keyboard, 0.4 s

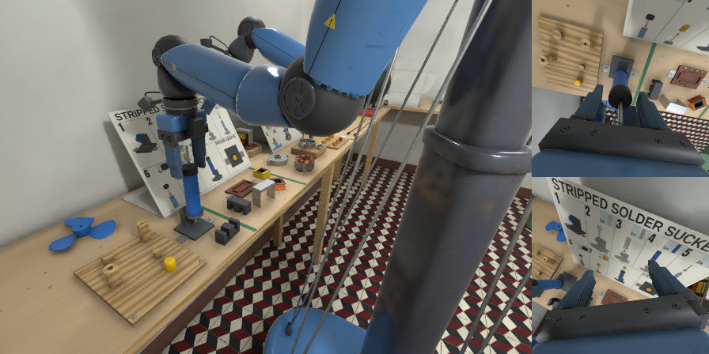R -164 144 776, -57 82 6, -4 -11 99, 94. L -169 239 528, 0 100 0, 50 0 86, 60. Base. Camera 413, 1 44 90, 100 -2 0

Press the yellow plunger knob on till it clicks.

L> a2 r57 i4 q2 j8
